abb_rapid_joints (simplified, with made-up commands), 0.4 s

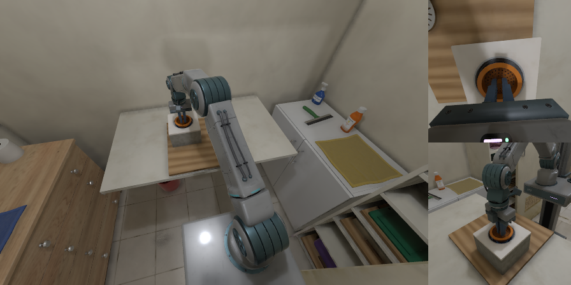R joints -10 50 7 66 -6 65 17, 688 159 137, 0 0 -100, 0 100 0, 10. Torso joints 560. Camera -1 133 718, 64 -14 -76, -22 -98 0
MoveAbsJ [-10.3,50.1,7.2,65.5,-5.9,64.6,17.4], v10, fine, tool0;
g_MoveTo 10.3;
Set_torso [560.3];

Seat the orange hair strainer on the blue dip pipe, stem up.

MoveAbsJ [-9.4,51.6,8.8,67.0,-7.6,61.8,18.5], v80, fine, tool0;
g_MoveTo 0.0;
